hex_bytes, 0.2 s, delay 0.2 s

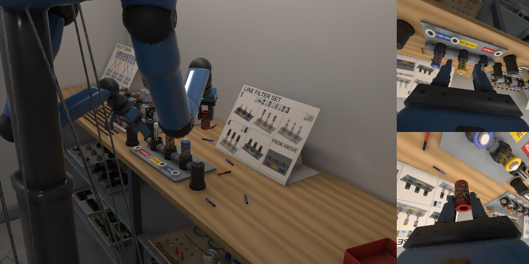R 30 508 1528, 10 91 41, -97 0 23, 35. L -206 544 1450, 42 82 40, -69 0 72, 50. Base. Camera 711, 0 35 94, 100 0 0

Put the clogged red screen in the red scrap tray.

9A75D576C8987FB94DB9780080080080080080078C800800800
